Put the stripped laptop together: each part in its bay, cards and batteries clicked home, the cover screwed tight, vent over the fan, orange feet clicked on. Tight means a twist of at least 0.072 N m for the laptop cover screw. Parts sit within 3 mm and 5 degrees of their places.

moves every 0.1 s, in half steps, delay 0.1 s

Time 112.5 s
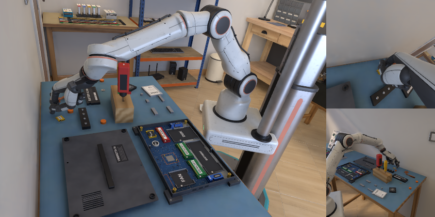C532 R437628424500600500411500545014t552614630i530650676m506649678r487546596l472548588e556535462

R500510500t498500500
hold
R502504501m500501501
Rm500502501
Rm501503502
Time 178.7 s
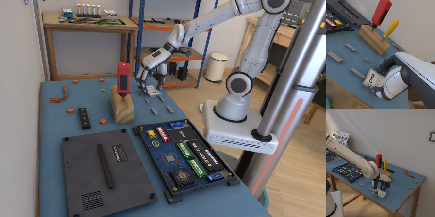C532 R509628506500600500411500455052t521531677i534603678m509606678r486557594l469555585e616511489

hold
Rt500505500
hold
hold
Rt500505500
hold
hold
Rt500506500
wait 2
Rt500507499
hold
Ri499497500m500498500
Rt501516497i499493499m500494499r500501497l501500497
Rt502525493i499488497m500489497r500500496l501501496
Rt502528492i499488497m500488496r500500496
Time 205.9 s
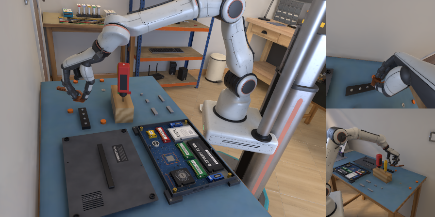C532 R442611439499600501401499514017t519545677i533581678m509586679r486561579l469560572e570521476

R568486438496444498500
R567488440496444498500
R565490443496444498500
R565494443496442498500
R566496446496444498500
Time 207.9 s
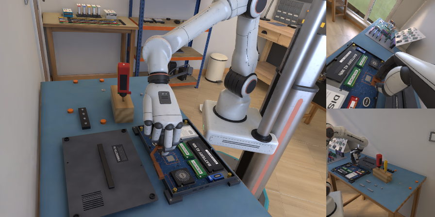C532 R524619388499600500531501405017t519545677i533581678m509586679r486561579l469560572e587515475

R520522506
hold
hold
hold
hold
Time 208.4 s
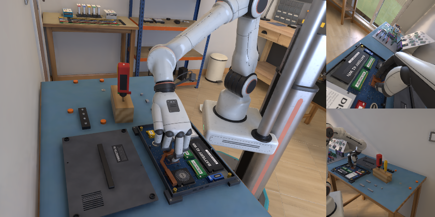C532 R529624388499600500536500407017t519545677i533581678m509586679r486561579l469560572e587515474

hold
R501504498498502499500
R502508496498506499500
R502508496500508500500
R502504496
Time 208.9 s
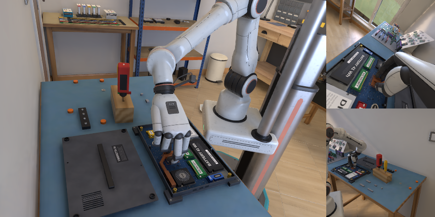C532 R529626387500600500534500406017t519545677i533580677m509586679r486561579l469560572e586515474

R500504500499502502500
hold
hold
R502502501
R502504501
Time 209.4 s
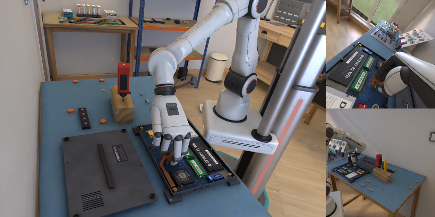C532 R529626387500600500532500405017t519545677i533580678m509586679r486561579l469560572e587515474

R502506501
R501504503
R501504503
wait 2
R499502502t504520495i499494498m499490496r499499501l501499501
R499500502t503512497i500500499m500496497r499499502l501498505
Rt502502499i500507500m500502499r500498507l501497509
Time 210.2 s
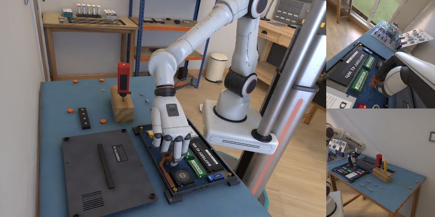C532 R529627387500600499532500405017t519545677i533580678m509586678r486561579l469559572e586515474

Rt502497500i501509501m500504500r500498508l501498507
R502496501i501509501m500503500l500499504
R504490502t502496500i500505500l500500502
R501480503i500501500r500500503l500500502
R501470503t500499500l501500502
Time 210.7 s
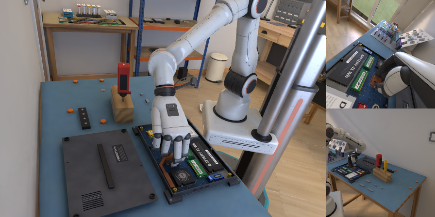C532 R529627387500600500532500405026t521543677i534590678m509590678r486558588l469556581e587515474

R502462501t500501500r500500503l501500502
R502462501r500500503l501500502
R500474500
Rr500499502l501499501
R501500503
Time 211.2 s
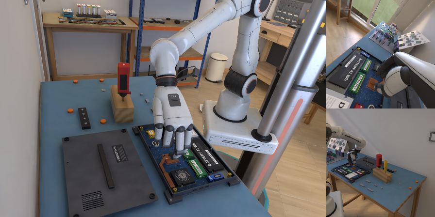C532 R529618387499600499532500405026t522543676i534590678m509590678r486558592l470556584e589514476

hold
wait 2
Rt500498501i500503501m500499499
Rt499486503i499517504m499489492
Rt499466503i497538503m498474467
Rt500451499i493546499m499475446
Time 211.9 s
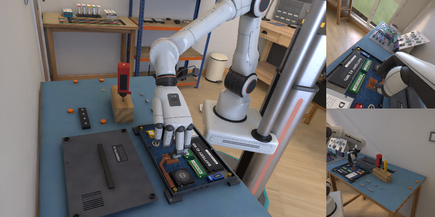C532 R529619387500600500532500405031t522539678i534595680m509588676r486557593l470555584e589514476

Rt501458497i489540494m501486444
Rt501472495m501498464
Rt500488497m501499483
Ri498503499m500499493
hold
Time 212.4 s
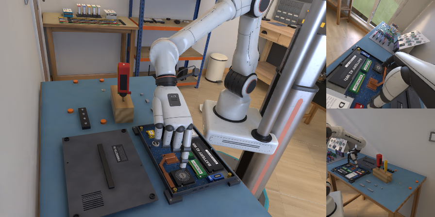C532 R529619387500600500532500405098t522486675i522647676m508563609r486557593l470555584e589514476

Rm500500498
hold
Rt500505501i500499500
R490496502t500513502i500494502
R472492501t500517502i500489502
R455488504t500514500i500485501
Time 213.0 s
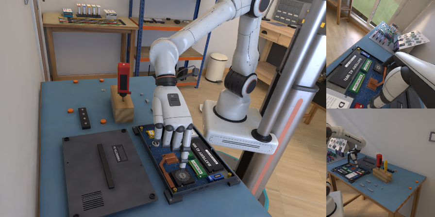C532 R529619387500600500532500405094t522490676i521647677m509562606r486557593l470555584e589514476

R447484507t500511500i500487500
R441482510500502500500t500510500i500490500
R433478513t500513500i500489500
R431476516t500512500i500488500
R432476519500502500500t500510499i500489500
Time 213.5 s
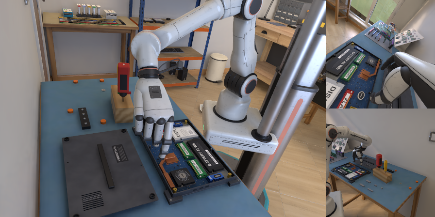C532 R514614389500600499531499405062t522511677i522626678m509562606r486557593l470555584e580517473

R434474524t500508495i500488495
R436472528t500509488i500488488
R440470534t501509483i501488482
R443472536502502501500t500504489i502489483
R446470540t501503491i502490490
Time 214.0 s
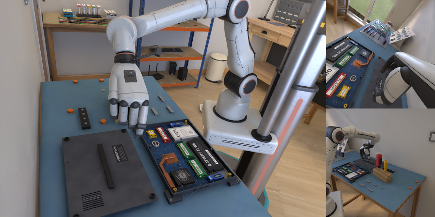C532 R496607396500600499531499405035t522527666i522605666m509562606r486557593l470555584e571522472

R449468543499502502500t502508494i502490497
R450468549t502513495i501494500
R454468550502502501500i500495500
R458470555i500496500
R462470557500502500500
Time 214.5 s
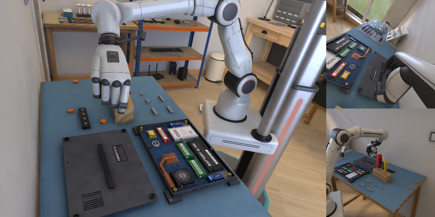C532 R481599408500600499529499404016t524540655i524593657m509562605r486557593l470555584e563525474

R464472560500504500500
R466474561t500501499
R470472563
R473474565t500497500i500499499
R474478568503502499500t500501499i501496498m500500498r500500499l500500499
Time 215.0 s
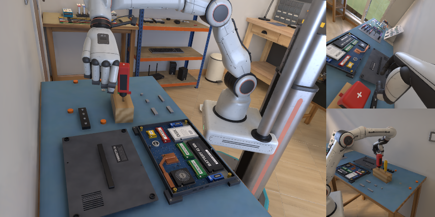C532 R471592424500600499527499404012t524543654i525590657m509562605r486557593l470555584e558528479

R476480569t500501500i500500499m500500501r500500501l500500501
R480482570500502500500m500500501
R481484571500502500500r500500501l500500501
R482488574
R483492572503502499500
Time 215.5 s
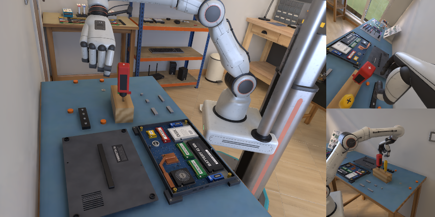C532 R465587442500600499525499403011t524543654i525590656m509562606r486557594l470555585e554530485

R484496575
R486500576502502501500
R487508574
R485512573503502499500
R485522569501502498500
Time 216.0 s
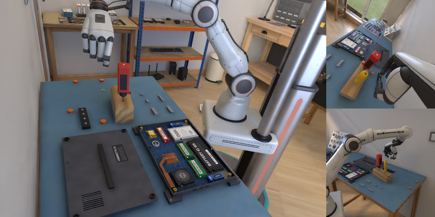C532 R460587462499600499524499403011t524544654i525590656m509562606r486557594l469555585e551532492

R487530565
R487538561502502501500
R484544557
R484550553500502500500
R485554551
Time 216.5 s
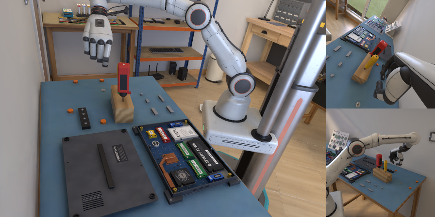C532 R456596479500600500522500402011t524544654i525590656m509562606r486557594l469555585e546537499

R486558545502502501500
R487558538
R487560534
R489558530
R491554522500502500500
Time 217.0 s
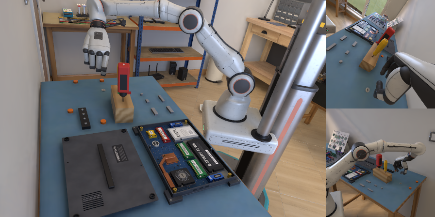C532 R452612491500600500521500402011t524544654i525590656m509562606r486557594l469555585e541543504

R494548517
R495540513
R498532508
R500520504
R502506501
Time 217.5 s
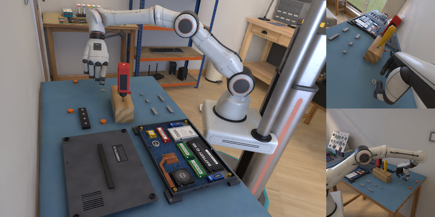C532 R450625495501600499520499402011t524544654i525590656m509562606r486557594l469555585e538548506

hold
hold
hold
hold
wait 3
R504518500
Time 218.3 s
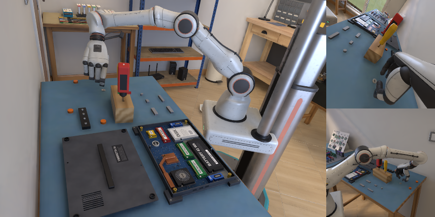C532 R450626495500600500520500402011t524544654i525590656m509562606r486557594l469555585e538548506

R506538501
R504542500
R504532502502500501500
R502522501
R503516499
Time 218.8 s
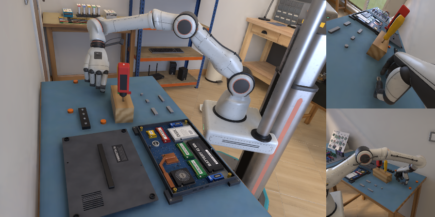C532 R450635495501600500520500402011t524544654i525590656m509562606r486557594l469555585e537549506

hold
Ri500500501
R502502501
Ri500500502
Rt500503500i500499501
Rt500505500i500496501
hold
Ri500496501
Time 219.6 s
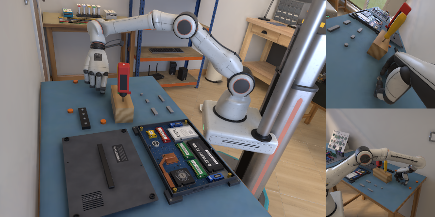C532 R450636495500600500520500402008t524546654i525588656m509562606r486557594l469555585e537549506

Rt500502500i500496500
Rt500502500i500495500
Rt500503500
Rt500503500i501496500
Rt500499500i500500501
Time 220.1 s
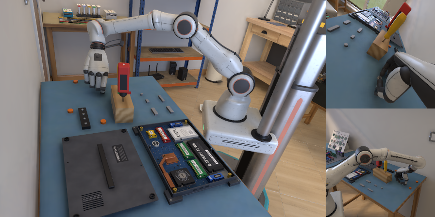C532 R450636495500600500520500402002t524550654i525584656m509561606r486557594l469555585e537549506

Rt500501499i500498499m500500499r500500499l501500498
Rt500503498i500496498m500500496r500500496l501501496
Rt501505498i501494498m500499495r500500496
Rm500500495r500500496l501501496
Rm500500495r500500496l501501496
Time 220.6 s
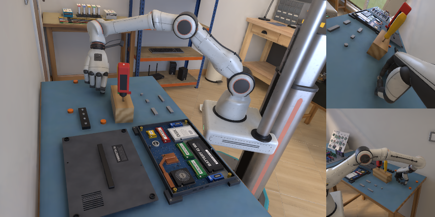C532 R450636495500600500520500402001t524550654i525584656m509561602r486557591l470556582e537549506

Rm500500495r500500496
Rm500500496r500501496l500501497
Rm500500496r500501496l500501497
Rm500500496r500501496l500501497
R503500504m500500496r500501496l500501497
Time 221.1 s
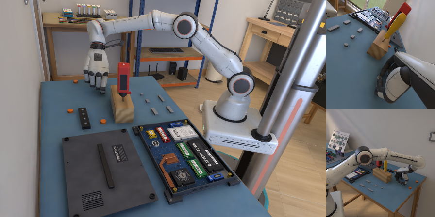C532 R450636495500600500520500402001t525550654i526584656m509561595r486558585l470558577e537549506

R503494504m500501496r499501497l500501497
R503486504
R503476499m500502498r499502498l500501498
R502470479t500503499i500497499
R501470454500496500500i500498499m500501502r500501501l501499501
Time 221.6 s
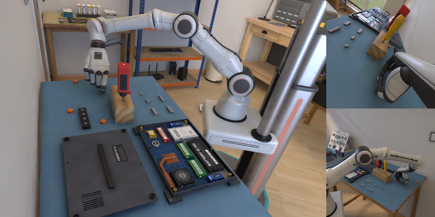C532 R450633495500600500520500402002t525550655i526583656m509563590r486559581l469559573e538548506

R502474427500492500500m500500503r500500502l501499503
R505476408500490500500m500499504r500499503l501499503
R509476399500488500500t500502499m500499503l501499502
R511476395500488500500r500500502l501499502
R515478397498486499500
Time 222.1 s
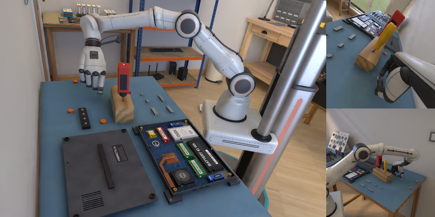C532 R451627475500600501527501404002t524550655i525584657m509563593r486559583l469558575e538546497

R518480399497484501500
R523480397497484501500t501503498i501496498r500500499
R527476399499484502500t501504498m500501499r500500498l500501498
R536476404500484500500m500501498
R544474406498484499500t500503499i500497499
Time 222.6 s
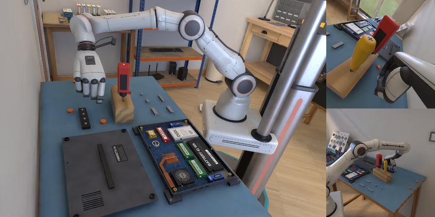C532 R455621447500600501540501409002t525550654i526583656m509563594r486559584l469558576e540545485

R553474415498484499500m500499500l501500500
R563470422497482501500m500500501
R573472427498482499500t501504499i501496498m500500499r500501499
R579476435498484499500m500500499
R588482442498484499500m500500499l500500499
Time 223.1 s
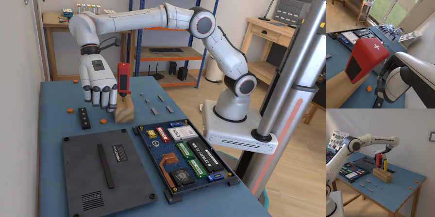C532 R470615424500600501555501416002t524550655i525583657m509563593r486560582l470558575e547538475

R594486449498484499500t500505498i501495498m500500499r499501498l500501499
R596496457498484499500m500501498l500501498
R598510463499484497500t500506497i501494497
R600524468499486497500r500501498
R594536474499488497500m500500499
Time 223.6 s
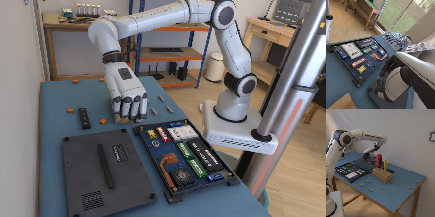C532 R495613409499600501567501426002t524550655i526583657m509564590r485561580l469559573e562527471

R583544482499490497500
R568550486498492499500
R548548491498494499500
R529540497
R513522500
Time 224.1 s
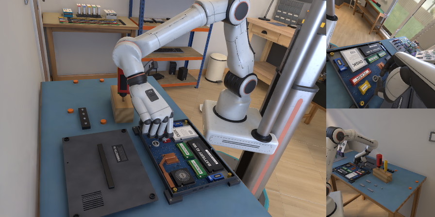C532 R515626404499600501573501432002t524550655i526583657m509564589r486561580l469559572e571522469

R505508503
Rt501505498i501495498
Rt500503499i500497499m500500501r500499501l501500501
Rm500499503r500499502l501499502
R500504500m500499504r500499503l501499503
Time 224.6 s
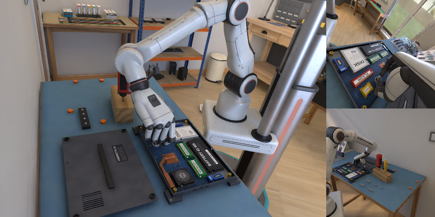C532 R516629404500600500573500432002t524550655i526583657m509564589r486561580l469559572e570523469

R500510500m500499504r500499503l501499503
R500512500
R499510502
R501506503
R501504503
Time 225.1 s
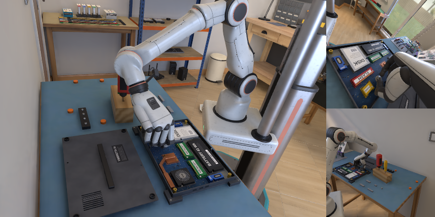C532 R516631403500600500573500432002t524550655i525583657m509562594r486560584l469558576e569523469

R502504501
Rt501504498i501496498
R501504503t501505498m500500499r500500499l500500499
Ri501496498m500501498r500501498l500501498
Rt501506497i501495498m500501497r500501497
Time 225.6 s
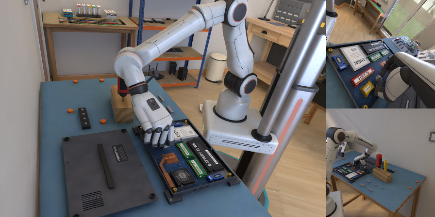C532 R516632403500600500573500432002t524549655i526583656m509562594r486560583l469558575e569523468

Rt501507497i501494498m500501497r500501497l500501498
Rm500501497
Rt500504499i500497499m500500499
R501500503t499500500i500499500m500500502r500500501l500500501
Rt500499500i500501500
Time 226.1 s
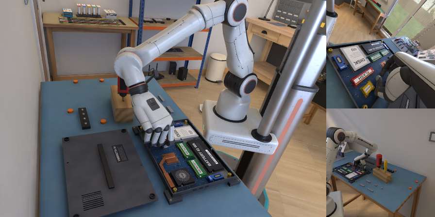C532 R516632403500600500573500432003t524550655i526583656m509564590r486561580l469559573e569523468

R502500501t500498500i500502500
R502496501t501497500i500503500
R502490501t500496500i499504500
R501488503m500499502r500499502l501499502
Ri500502500m500498507r500498506l501498504
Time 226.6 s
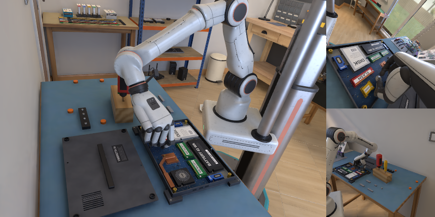C532 R516631403500600500573500432008t524546655i525586656m509564592r486561582l468559574e569523469

Ri500501501m500498510r500499505l501499503
Rm500500508r499500505l501497505
Rm500500506r499501504l501498504
Rt500506500i500495500m500500504r500498507l501498507
R503498504
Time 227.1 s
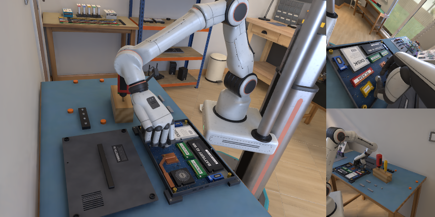C532 R516630403500600500573500432009t524545655i525588657m509562603r485559589l469555581e570523469

Ri500495500
Rt500503500i500495500
R502500501
Rt500502500i500497500
R502502501t500499499i500498499l500501499
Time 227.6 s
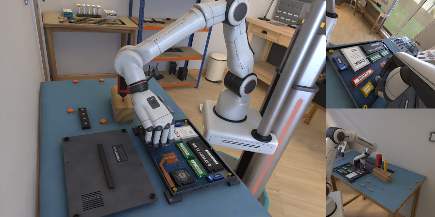C532 R516631404500600500573500432000t524552655i526581657m509561605r486557594l470555585e570523469

R502502501t501502498i501496498m499500498r500500498l500501498
R501504503t500499500i500499500m499500500r500500499l501500500
R501506503t500502500i500498499l501500500
R501506503t500504499i500497499m500501497r500501496l501501497
Rt501505498i501496498m500500495r500500496l501500496
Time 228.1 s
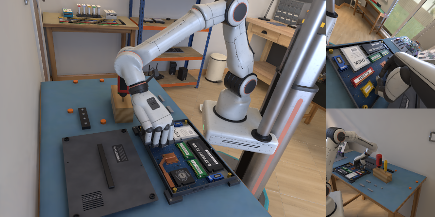C532 R516631403500600500573500432000t524553654i526578655m509561604r486557593l470555584e569523469

Rr500500496l501501496
Ri500498500m500500496r500500496l501501497
Rt500501500m500500496r500500496l501501497
R504506502i500500501m500500496r500501496l500500497
R502512501t500500501i500501502m500500496r500501496l500500497
